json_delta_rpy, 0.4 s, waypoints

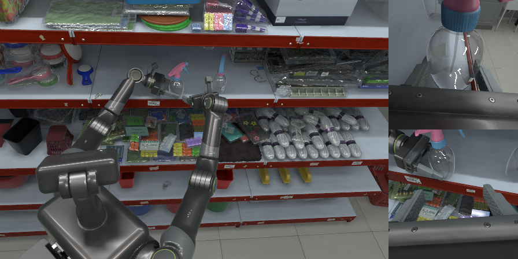R 707 172 1311, 39 77 -50, 89 -45 0, 94. L 750 318 1228, 62 -69 -37, -75 -66 -1, 66. Camera -98 -420 2168, 55 40 -73, 64 -76 7

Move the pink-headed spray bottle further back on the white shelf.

{"right": {"position": {"x": 1.1, "y": 1.5, "z": -1.0}}, "left": {"position": {"x": 0.2, "y": 0.0, "z": -2.1}, "rotation": {"roll": -0.2, "pitch": 0.4, "yaw": -0.1}, "grip": 0.55}}
